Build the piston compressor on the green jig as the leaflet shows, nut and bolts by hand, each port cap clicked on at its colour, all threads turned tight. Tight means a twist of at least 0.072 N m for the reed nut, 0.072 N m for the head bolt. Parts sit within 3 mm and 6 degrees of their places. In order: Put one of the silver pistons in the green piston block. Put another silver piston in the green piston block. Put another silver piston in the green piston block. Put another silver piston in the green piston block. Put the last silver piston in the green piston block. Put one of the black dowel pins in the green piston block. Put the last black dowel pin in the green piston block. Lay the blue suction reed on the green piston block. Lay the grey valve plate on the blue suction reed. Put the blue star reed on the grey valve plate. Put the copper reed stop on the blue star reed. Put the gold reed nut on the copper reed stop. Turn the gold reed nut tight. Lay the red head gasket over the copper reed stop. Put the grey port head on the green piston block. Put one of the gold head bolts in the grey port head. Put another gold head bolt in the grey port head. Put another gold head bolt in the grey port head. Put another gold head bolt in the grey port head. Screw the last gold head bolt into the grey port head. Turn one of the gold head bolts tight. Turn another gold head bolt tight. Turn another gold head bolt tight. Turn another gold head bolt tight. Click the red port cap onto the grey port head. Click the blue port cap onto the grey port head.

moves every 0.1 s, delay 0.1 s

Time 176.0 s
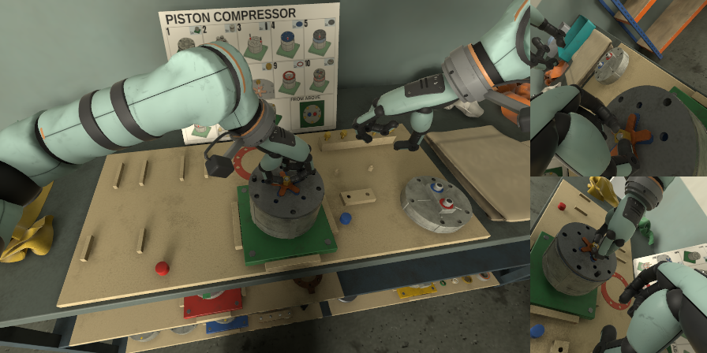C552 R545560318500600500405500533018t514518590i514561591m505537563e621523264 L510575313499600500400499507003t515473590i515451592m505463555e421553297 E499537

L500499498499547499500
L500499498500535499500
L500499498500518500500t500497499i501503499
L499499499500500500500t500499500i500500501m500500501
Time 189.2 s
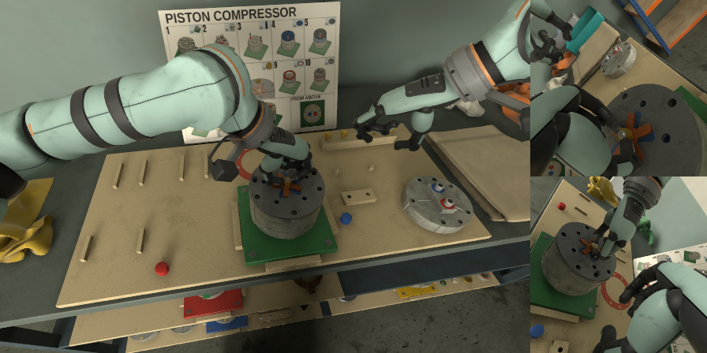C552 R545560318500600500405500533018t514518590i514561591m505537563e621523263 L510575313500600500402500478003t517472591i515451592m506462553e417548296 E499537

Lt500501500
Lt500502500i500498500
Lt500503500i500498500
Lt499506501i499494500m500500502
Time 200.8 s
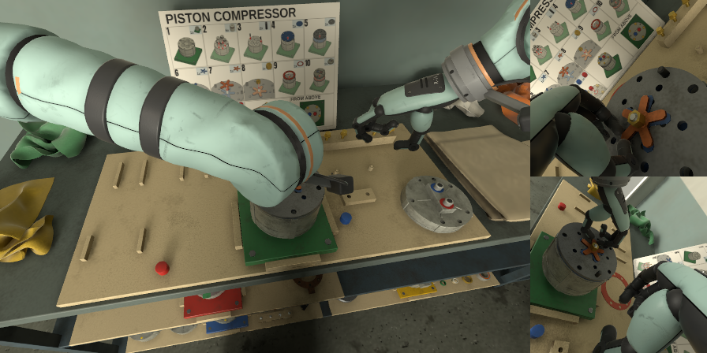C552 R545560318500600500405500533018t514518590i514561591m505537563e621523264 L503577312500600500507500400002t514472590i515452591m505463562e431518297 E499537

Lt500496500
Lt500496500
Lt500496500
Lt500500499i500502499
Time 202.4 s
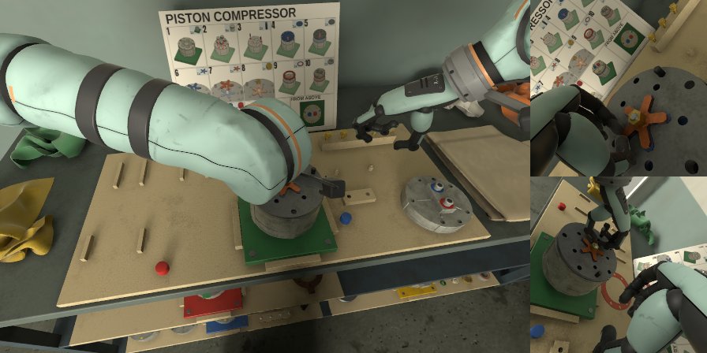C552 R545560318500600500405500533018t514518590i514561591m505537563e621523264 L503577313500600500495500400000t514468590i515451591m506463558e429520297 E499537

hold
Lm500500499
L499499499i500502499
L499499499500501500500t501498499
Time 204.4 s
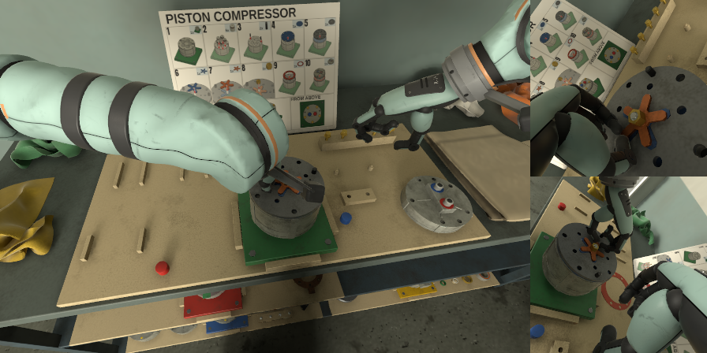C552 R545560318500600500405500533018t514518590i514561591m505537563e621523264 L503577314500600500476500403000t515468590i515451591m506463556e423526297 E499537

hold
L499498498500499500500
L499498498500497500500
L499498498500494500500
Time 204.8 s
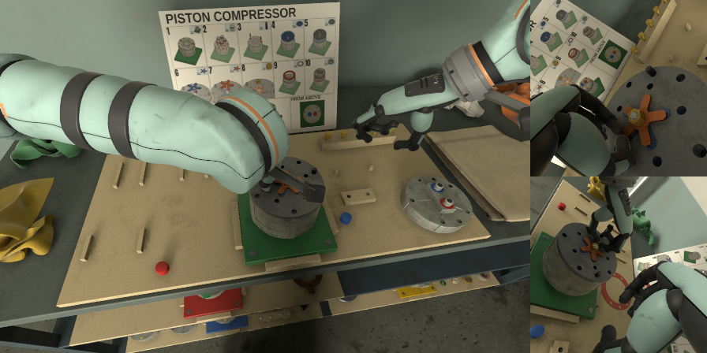C552 R545560318500600500405500533018t514518590i514561591m505537563e621523264 L503577314500600500477500403000t515468590i515451591m506463556e423526297 E499537

L499498498500493500500
L499498497500493500500e505499501
hold
Lt499499500
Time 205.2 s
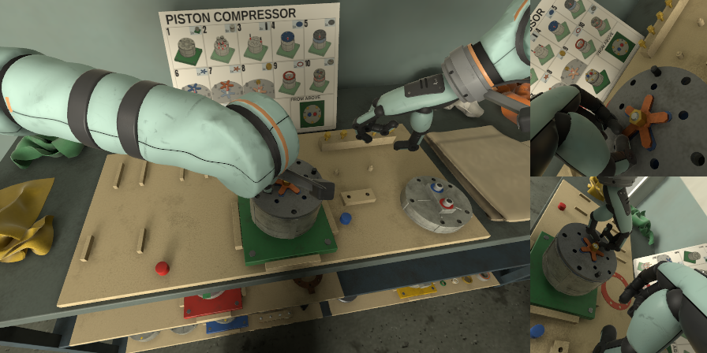C551 R545560318500600500405500533018t514518590i514561591m505537563e621523264 L503577314500600500487500401000t515468590i515451591m506463556e425524298 E499537

Lm500500501
hold
Lt500499500
hold
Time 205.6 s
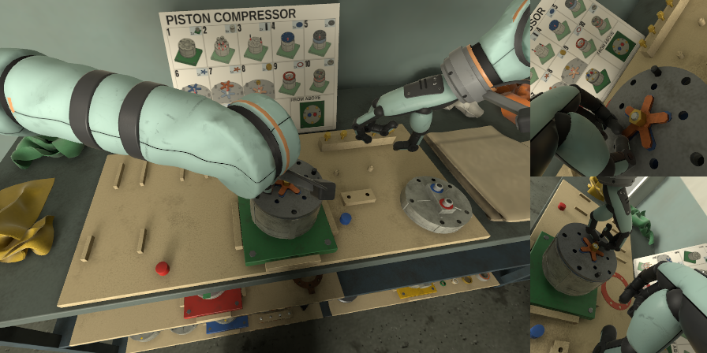C551 R545560318500600500405500533018t514518590i514561591m505537563e621523264 L503577314500600500487500401000t514468590i515452591m506463557e425524298 E499537

Li500501500
Lt500500499i500499500
Lt500501500
Lt500502500i500498500
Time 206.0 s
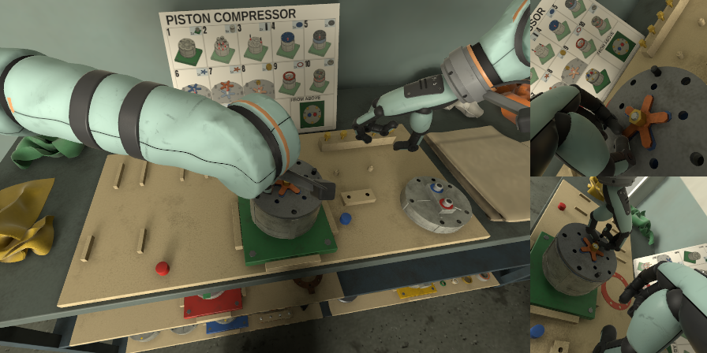C551 R545560318500600500405500533018t514518590i514561591m505537563e621523264 L503577314500600500487500401000t514468590i515451591m506463557e425524298 E499537

Lt500507500i499495500m500500502
Lt500507500m500500503
Li499496500m500500504
Lm500500503
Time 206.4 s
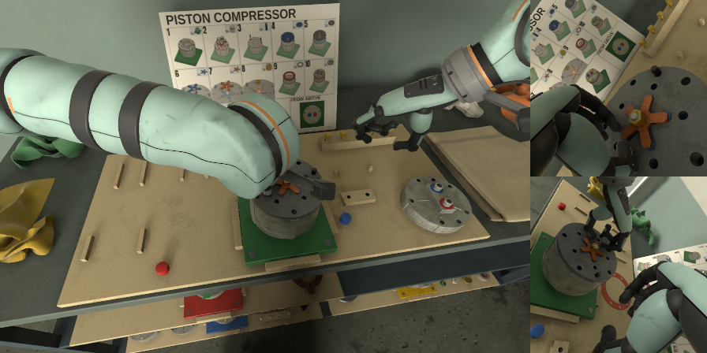C551 R545560318500600500405500533018t514518590i514561591m505537563e621523264 L503577314500600500487500401006t514474590i515447591m506463559e425524298 E499537

Lm500500502
hold
L500494499t500502500i500499500m500500501
L500488499
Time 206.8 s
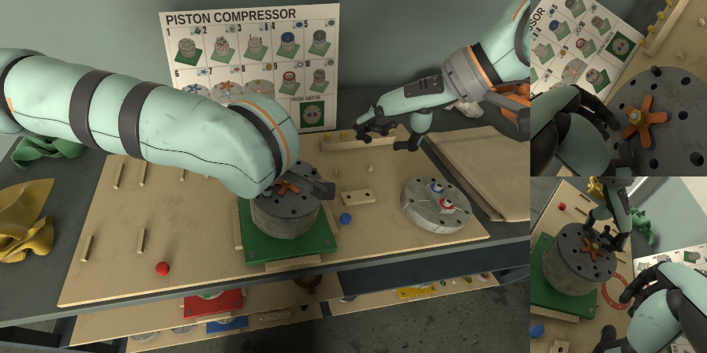C551 R545560318500600500405500533018t514518590i514561591m505537563e621523264 L503577314500600500487500401009t514475590i515445591m506463561e425524298 E499537

L502487498
L508492498500501500500
L512497498500502500500
L511501498500502500500
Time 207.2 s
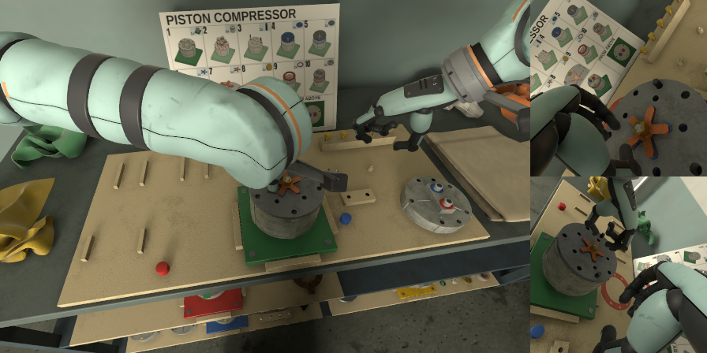C551 R545560318500600500405500533018t514518590i514561591m505537563e621523264 L506573314500600500486500401011t514477590i515444591m506463562e427522297 E499537

L508504498
L503506499501501499500
L500505499
L498502498500500500500
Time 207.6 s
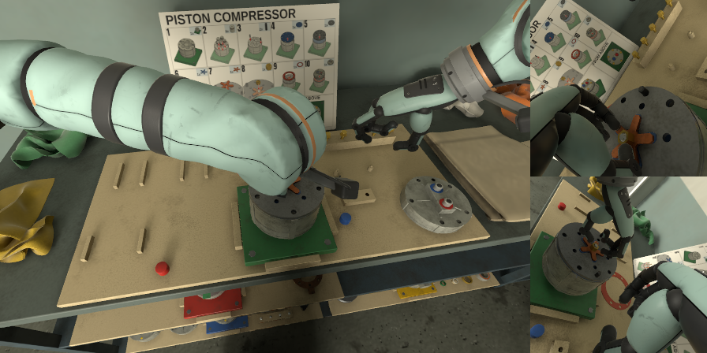C551 R545560318500600500405500533018t514518590i514561591m505537563e621523264 L509575313500600500484500401011t514477590i515444591m506463562e431523298 E499537

hold
hold
hold
L500498500
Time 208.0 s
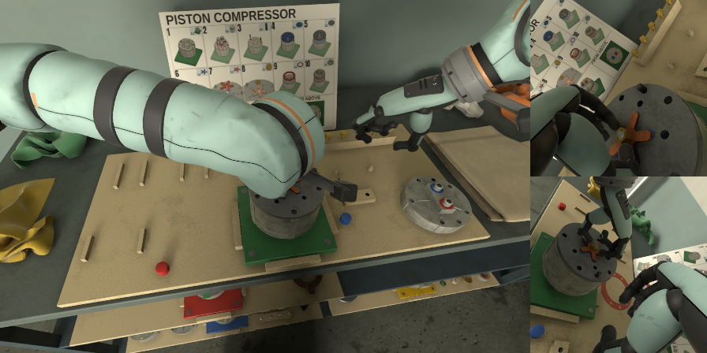C551 R545560318500600500405500533018t514518590i514561591m505537563e621523264 L509576313500600500484500401011t514477590i515444591m506463562e431524298 E499537

L501498501t501498500i500502500
Lt501496500i501505500
hold
Lt500501500i501505500
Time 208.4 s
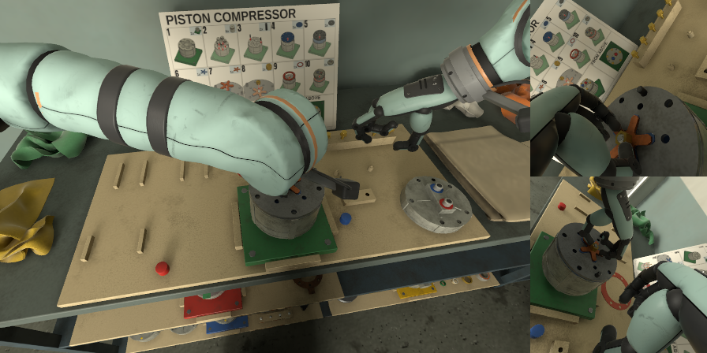C551 R545560318500600500405500533018t514518590i514561591m505537563e621523264 L509576314500600500484500401007t515475590i515447591m506463562e431524299 E499537

Lt500502500i500505500
hold
Li500505500
Lt500497499i500503498
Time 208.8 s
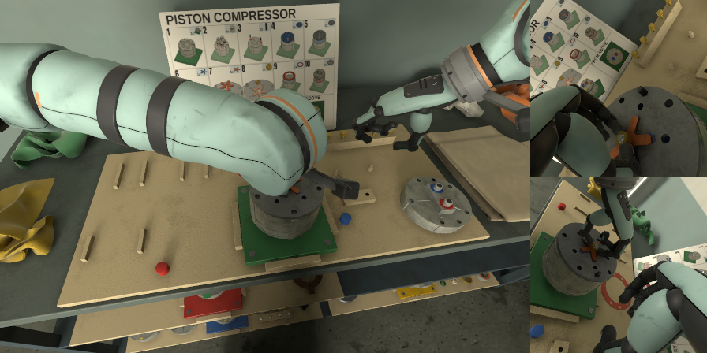C551 R545560318500600500405500533018t514518590i514561591m505537563e621523264 L509576314500600500484500401006t515477590i515452592m506463562e431524298 E499537

Lt501489496i502508495m500500498
Lt502483492i503514490m500500497
Lt502483491i504515489
Lt502482491i503517488m500500497
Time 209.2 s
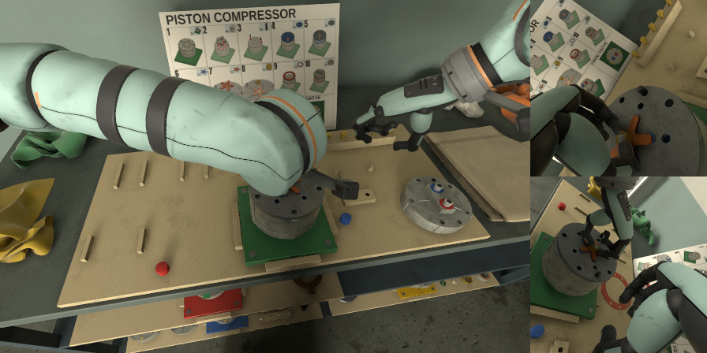C551 R545560318500600500405500533018t514518590i514561591m505537563e621523264 L509576314500600500484500401004t515474590i516453591m506463560e431524298 E499537

L499499499500503500500i504518488
L500499499500519500500t502482490m500500497
L500499499500537499500i504518487
L499500499499547499500
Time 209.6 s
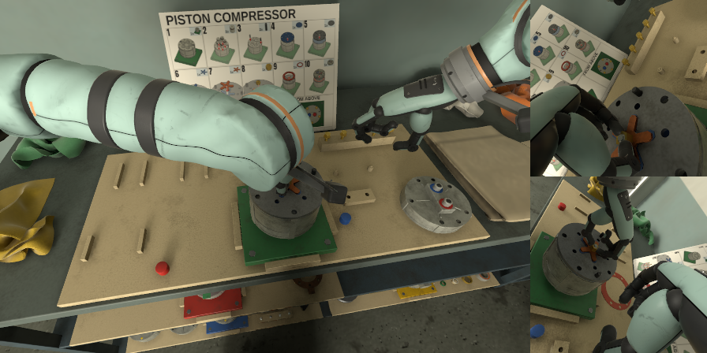C551 R545560318500600500405499533018t514518590i514561591m505537563e621523264 L509576314500600500464500407003t515474591i515453592m506463557e428527299 E499537

L500500499500551500500m500500498
L500500499500552500500e483536496
L500500499500552499500
L500499499500550499500t501482489m500499498
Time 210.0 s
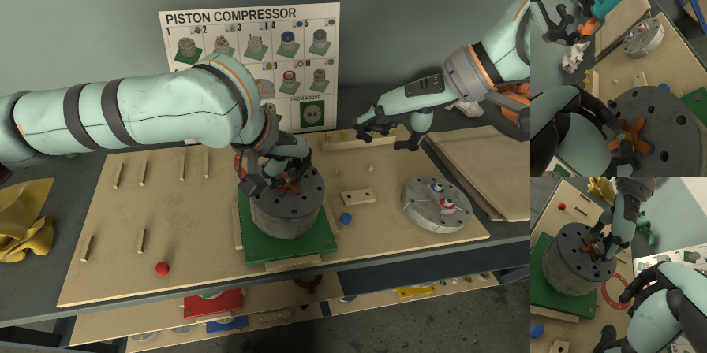C552 R545560318500600500405500533018t514518590i514561591m505537563e621523264 L510575313499600499409499458003t516474591i516453592m506463555e417542297 E499537

L500499499500547499500
L500499498500542499500
L500499498500537499500
L500499498500533500500
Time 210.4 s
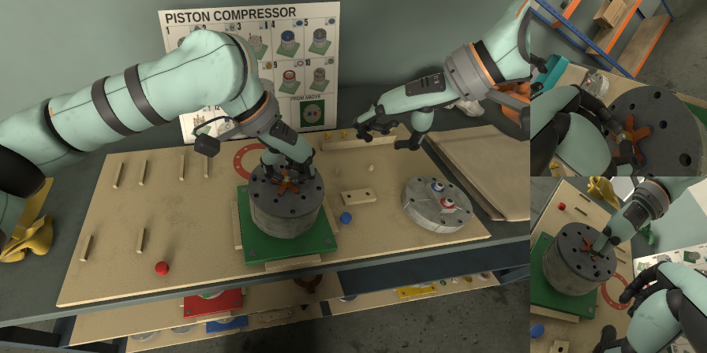C552 R545560318500600500405500533018t514518590i514561591m505537563e621523264 L510575313500600500405500531004t516474591i515453592m506462553e423550298 E499537

L500499499500528500500
L499499499500516500500
L499499499500505500500t500486493i503514490
Lt500495498i501505497
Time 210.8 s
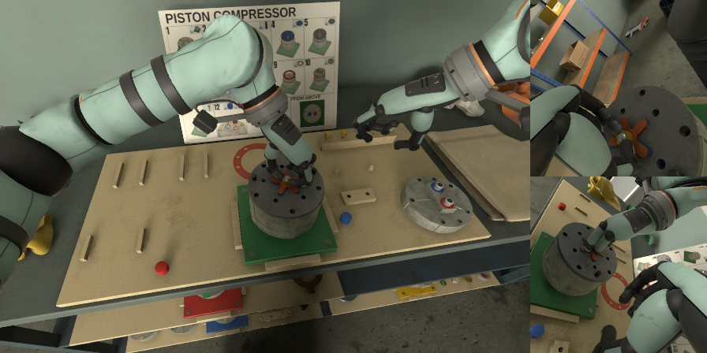C552 R545560318500600500405500533018t514518590i514561591m505537563e621523264 L510575313500600500416500554004t516474591i515453592m506462553e428550299 E499537

Lt500501500i500499500
Lt500502500
Lt500502500i500498500
Lt500503500i500498500
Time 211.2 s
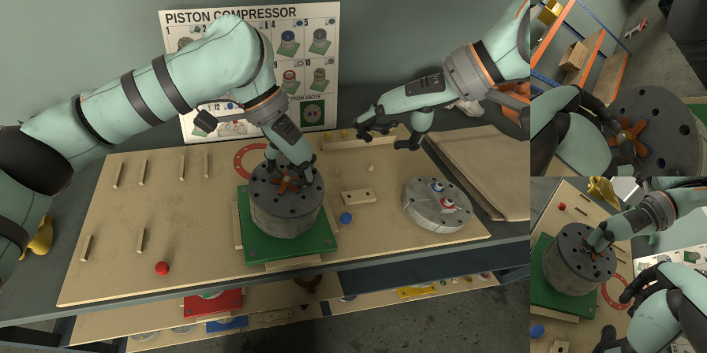C552 R545560318500600500405500533018t514518590i514561591m505537563e621523264 L510575313500600500416500555007t517476591i515451593m506462553e429549299 E499537

Lt499505500i499493500m500500501
Lt498503500i499493499m500501505
Lt498500500i499495499m500500505
Lt499498500m500500505
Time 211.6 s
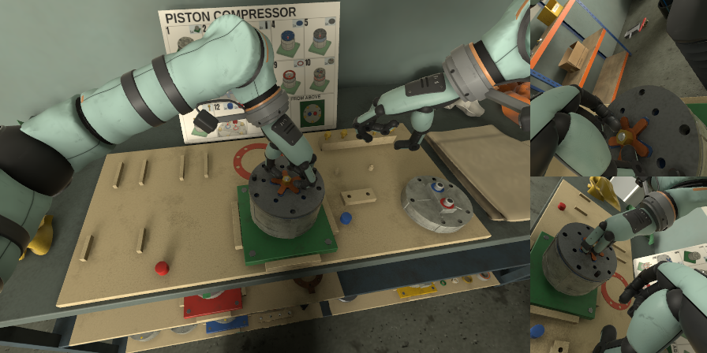C552 R545560318500600500405500533018t514518590i514561591m505537563e621523264 L510575313500600500416500555013t515479591i514445592m506463556e429549299 E499537

Lm500500505
hold
hold
L499499499500483500500
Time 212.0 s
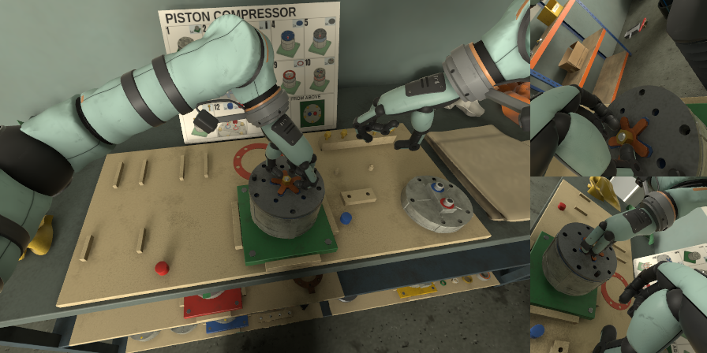C552 R545560318500600500405500533018t514518590i514561591m505537563e621523264 L510575313500600500416500555012t515478591i514444592m506463561e429549299 E499537

L498499499500465500500
L497499499500459500500e475499494
L498499499500458500500
L498498499500458499500m499500501
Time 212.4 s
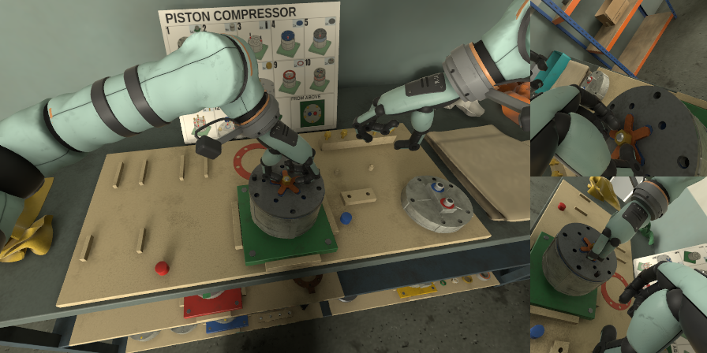C552 R545560318500600500405500533018t514518590i514561591m505537563e621523264 L510575313499600499400499507012t515477591i514444592m506463562e421549298 E499537

L498498499500459499500
L499498499500459500500e499484500
L499498499501462500500
L499498499501476499500
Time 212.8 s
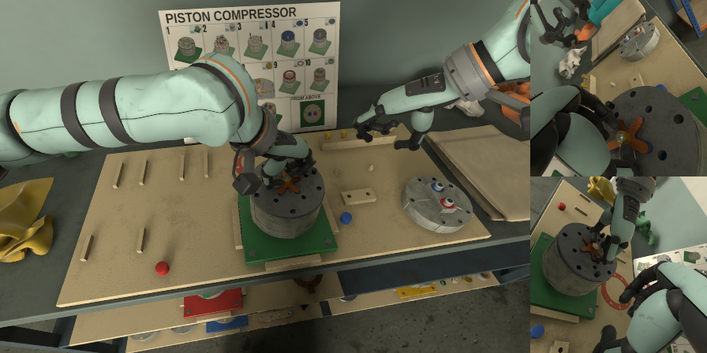C552 R545560318500600500405500533018t514518590i514561591m505537563e621523264 L510575313500600500419500442012t515477591i514444592m505463562e417539297 E499537

hold
hold
Lt500498500i500503500
L499499499t500495500i501505500
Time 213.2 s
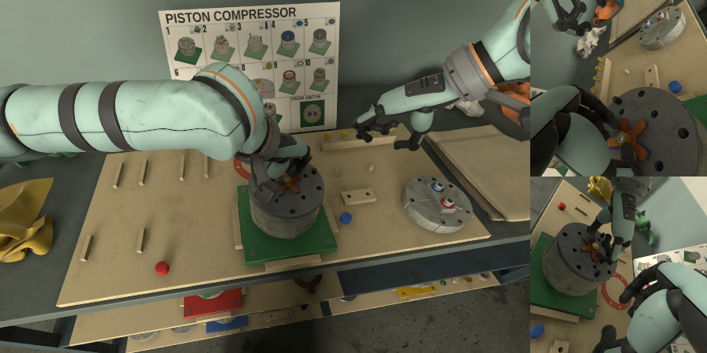C552 R545560318500600500405500533018t514518590i514561591m505537563e621523264 L510575313501600500423501436011t515477591i514444592m505463562e417538297 E499537

hold
Li501505500
Lt500503500i500505500
Li500505500
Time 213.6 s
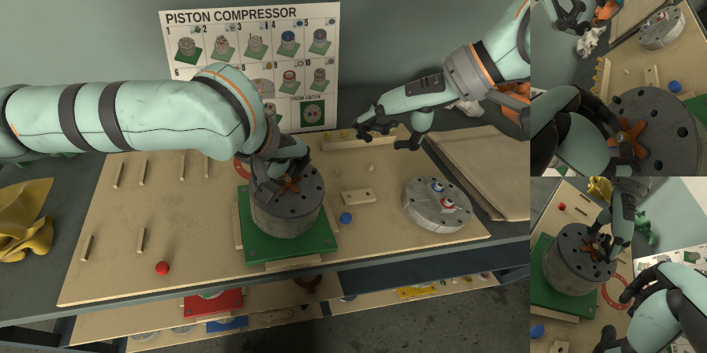C552 R545560318500600500405500533018t514518590i514561591m505537563e621523264 L510575313501600500423501436006t515474591i515449592m505463562e417539297 E499537

Li500505500
Lt500497498i500503498
Lt501489495i502509494m500500498
Lt502483492i503514490m500500497
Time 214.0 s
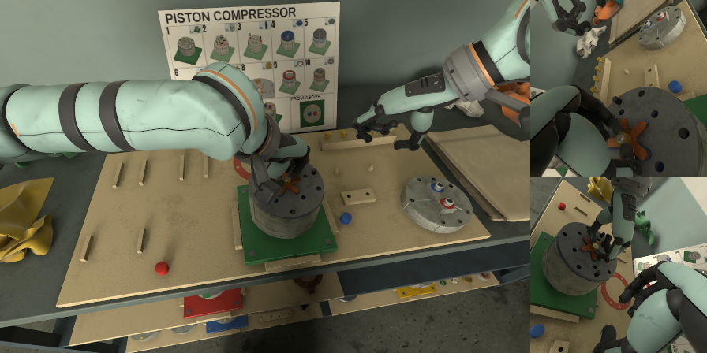C552 R545560318500600500405500533018t514518590i514561591m505537563e621523264 L510575313500600500423500436005t515475590i515453592m505463562e417538297 E499537

Lt502482491i504516489
Lt502481490i504517488m500500497
L499498499500502500500
L499499499500511500500i504518487m500500497
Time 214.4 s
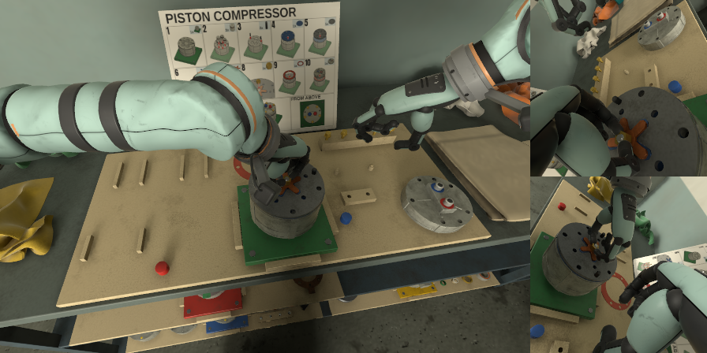C552 R545560318500600500405500533018t514518590i514561591m505537563e621523264 L510575313500600500423500436004t515474590i515452592m505463559e417539297 E499537

L500499499500522500500
L500499499500527500500
L500499498500527500500m500500498
L500499498500525500500
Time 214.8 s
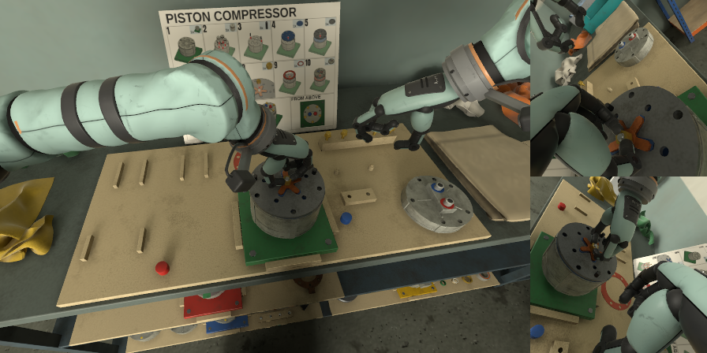C552 R545560318500600500405500533018t514518590i514561591m505537563e621523264 L510575313500600500405500469003t517474591i515452592m505463556e416543296 E499537

L500499498500524500500
L500499498500523500500m500500498
L500499498500521500500
L500499498500514500500
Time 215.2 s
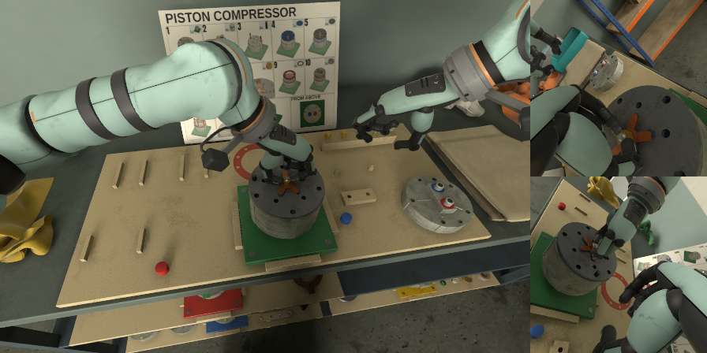C552 R545560318500600500405500533018t514518590i514561591m505537563e621523264 L510575313500600500400500499004t519474591i515452592m505463554e418546297 E499537

Lt498486493i503515490m500499499
Lt498495498i501506497m500499500
Lt499500500i500499500m500500501
Lt499501500
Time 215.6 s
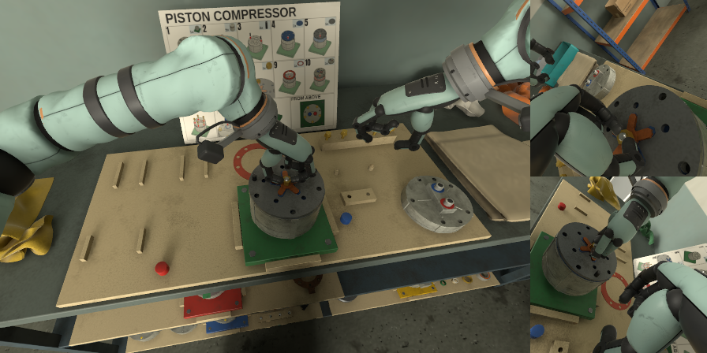C552 R545560318500600500405500533018t514518590i514561591m505537563e621523264 L510575313500600500400500507004t519474591i515452593m505462553e419547297 E499537

Lt500502500i500498500
Lt500503500i500497500
L499499499t499506499i499493499m500500501
Lt497504500i499492499m500501504
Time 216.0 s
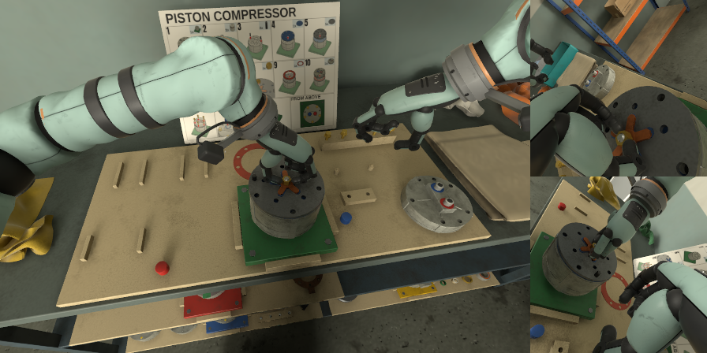C552 R545560318500600500405500533018t514518590i514561591m505537563e621523264 L510575313500600500400500507010t519478591i515448592m505463554e419547297 E499537

Lt497500500m500500505
Lt497498500i500499500m500500505
Li500501500m500500504
Lt499499500m500500503
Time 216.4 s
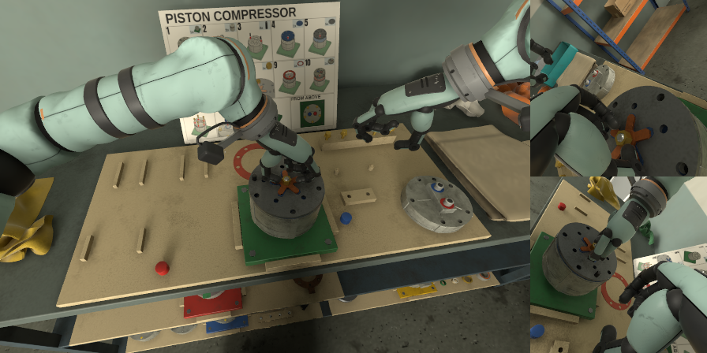C552 R545560318500600500405500533018t514518590i514561591m505537563e621523264 L510575313500600500400500507013t515478591i514443592m505463560e419547297 E499537

Lt499499500m500500502
hold
hold
L499499499500488500500
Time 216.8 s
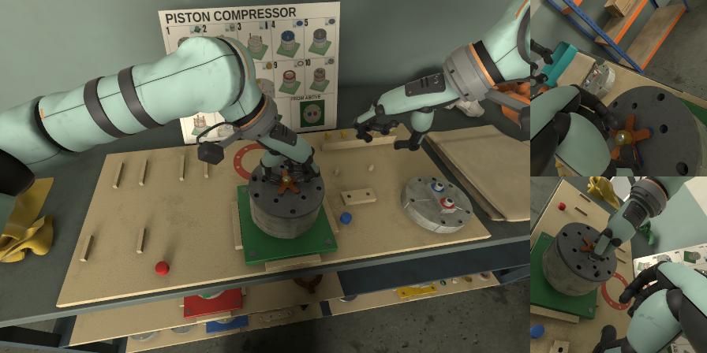C552 R545560318500600500405500533018t514518590i514561591m505537563e621523264 L510575313500600500400500507011t514477591i514444592m505464562e419547297 E499537

L499499499500476500500
L498498499500472500500
L498498499500474499500
L499498499500484499500
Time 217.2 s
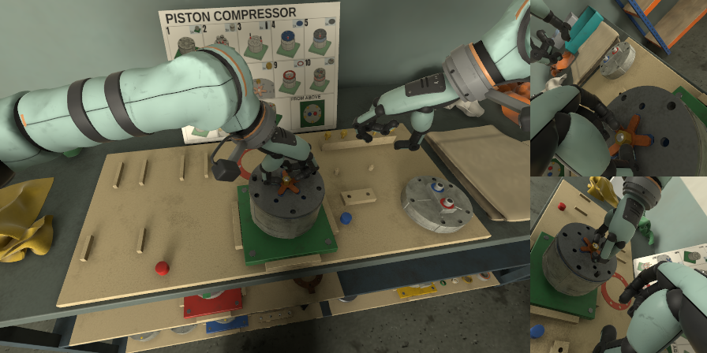C552 R545560318500600500405500533018t514518590i514561591m505537563e621523264 L510575313500600499404500473011t514477591i514444592m505464562e416543297 E499537

hold
hold
Lt500498500i500503500
Lt500496500i500505500
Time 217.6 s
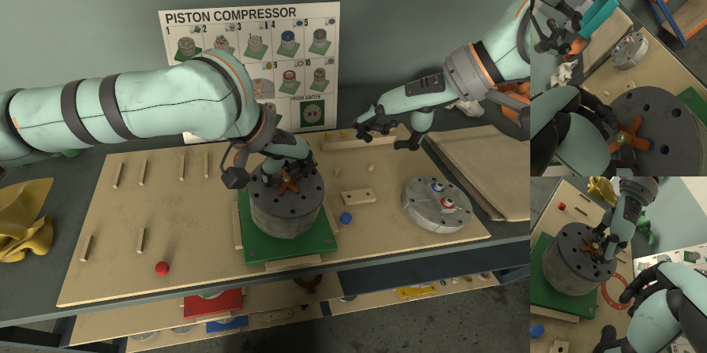C552 R545560318500600500405500533018t514518590i514561591m505537563e621523264 L510575313500600499406500465011t514477591i514444592m505464562e416542296 E499537

hold
Lt500497500i500505500
Lt500502500i501505500
Li501505500
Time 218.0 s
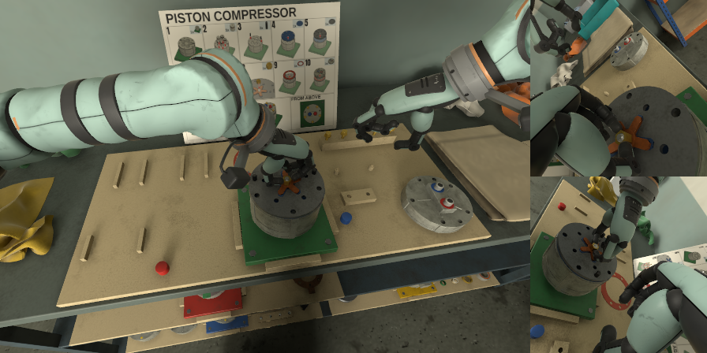C552 R545560318500600500405500533018t514518590i514561591m505537563e621523264 L510575313501600499406500465006t514474591i515449592m505464562e416542296 E499537

Li501506500
Lt500497498i500503498
Lt501489495i501509493m500500498
Lt502483492i503514489m500500497
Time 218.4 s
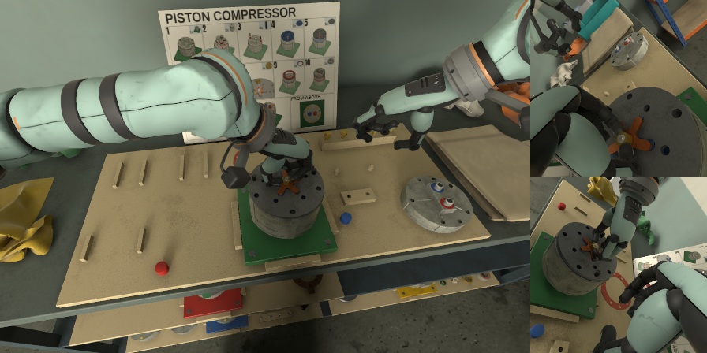C552 R545560318500600500405500533018t514518590i514561591m505537563e621523264 L510575313500600499406500465005t514475590i515453592m505463562e415542296 E499537

Lt503482491i504516488
Lt502481491i504517488m500500497
L499499499501501500500t502481490
L499499499501510500500i504518487m500500497e502510500
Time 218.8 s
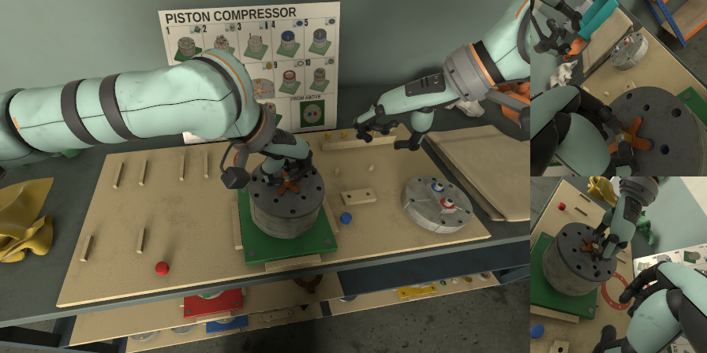C552 R545560318500600500405500533018t514518590i514561591m505537563e621523264 L510575313500600500406500465003t514474590i515453592m505463558e416542296 E499537

L500499499500520500500
L500499498499523500500
L500499498500523500500m500500498
L500499498500522500500
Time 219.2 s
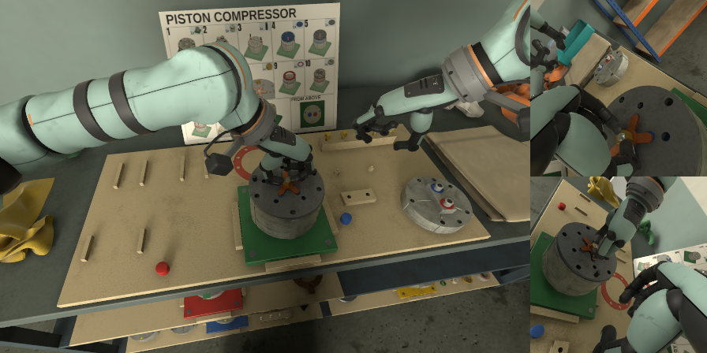C552 R545560318500600500405500533018t514518590i514561591m505537563e621523264 L510576314500600499400500493003t517474591i515452592m505463556e417546297 E499537

L500499497500521500500
L500499497500520500500m500499498
L500499497500518500500
L499499497501511500500
